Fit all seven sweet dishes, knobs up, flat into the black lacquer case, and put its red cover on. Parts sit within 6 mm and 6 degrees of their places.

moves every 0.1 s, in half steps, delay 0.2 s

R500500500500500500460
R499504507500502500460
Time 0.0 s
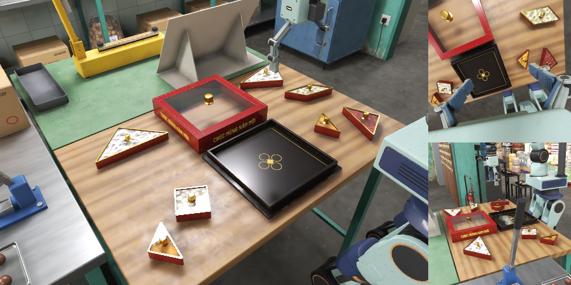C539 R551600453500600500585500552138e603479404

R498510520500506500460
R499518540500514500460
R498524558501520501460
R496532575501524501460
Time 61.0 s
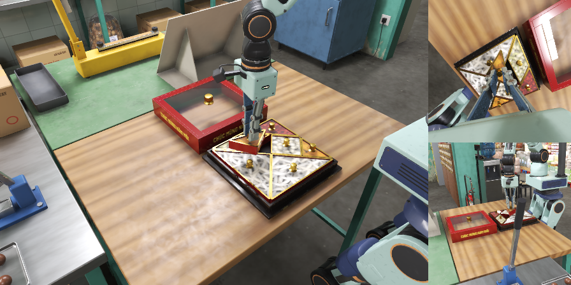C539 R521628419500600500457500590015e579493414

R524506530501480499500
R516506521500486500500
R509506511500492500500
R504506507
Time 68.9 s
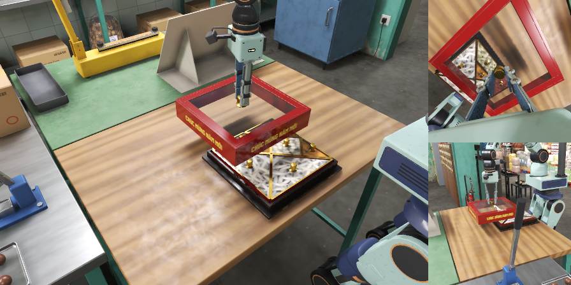C539 R518620444499600501473499596027e582496425

R557500424
R546502439
R532504456
R523506469
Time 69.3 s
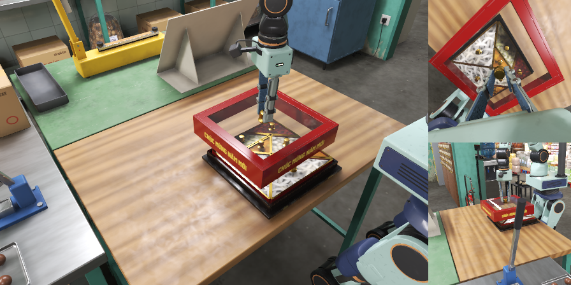C539 R531620427499600500472500596027e590487415

R512504484
R505504491
R503502497
hold
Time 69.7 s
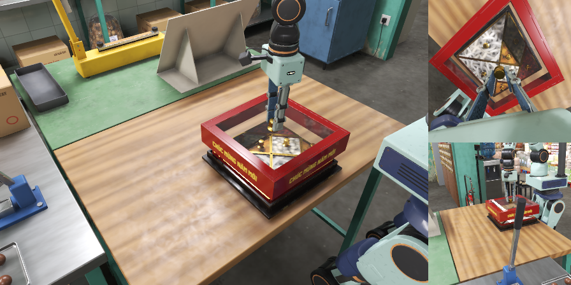C539 R535622421500600500472500596027e591485411

hold
hold
hold
R500522500500502500500
R500546500499504501500
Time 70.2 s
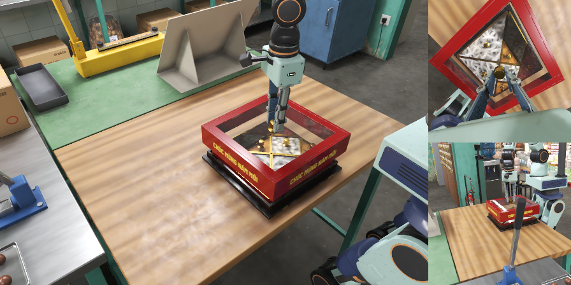C539 R535622421500600499472501596027e591485411

R500546500
R500532500
R500520500
R500518497
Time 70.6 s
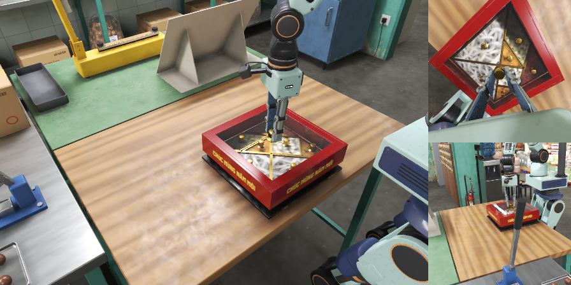C539 R535631421499600499474501597027e586489415

R500516500
R500514500
R500508500
hold
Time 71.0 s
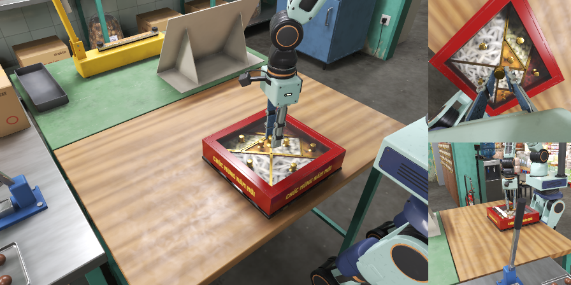C539 R535635421500600499474501597027e583491416

hold
R501502499500500500513
hold
hold
hold
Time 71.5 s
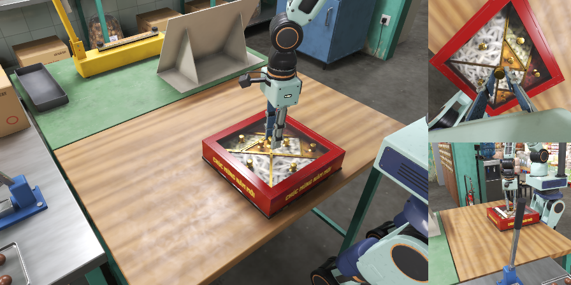C539 R535636421499600499474501597028e582492416

R500494500
R500482500
R503466500500500500540
R507450498500500500540
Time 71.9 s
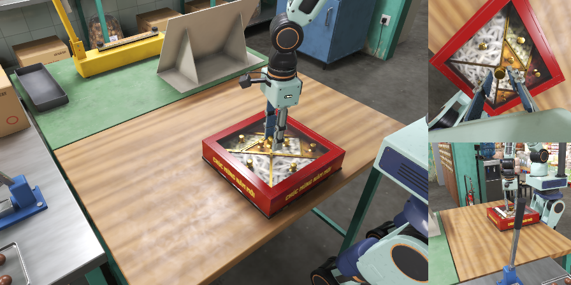C539 R535636421499600499474501597040e582492416

R514434494500500500540
R524422489500500500540
R533428485
R540442483
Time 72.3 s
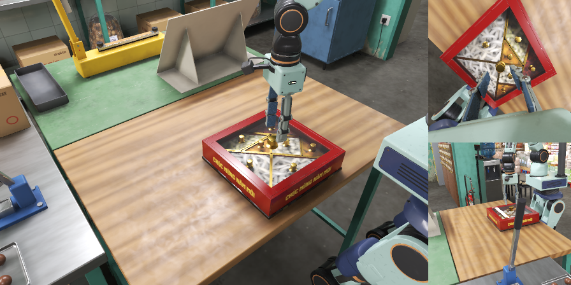C539 R537625420499600499474501597063e591486412

R536458485
R527474489
R517486494
hold
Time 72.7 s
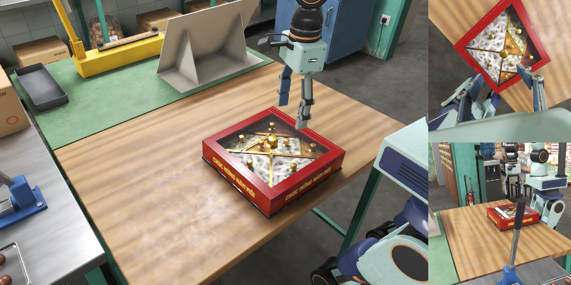C539 R545612417499600500474500597090e604478401

hold
hold
R500500500
hold
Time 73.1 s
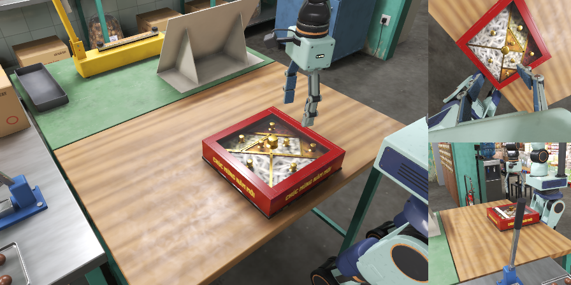C539 R547610416499600499474501597090e606478399

hold
hold
hold
hold
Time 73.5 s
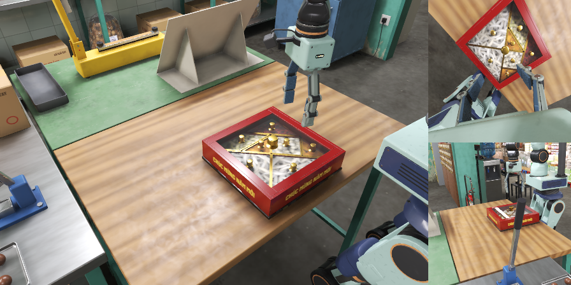C539 R547610416499600499474501597090e606478399

hold
hold
hold
hold
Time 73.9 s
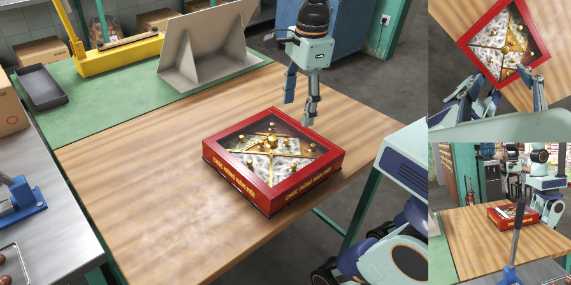C539 R547610416499600499474501597090e606478399

done
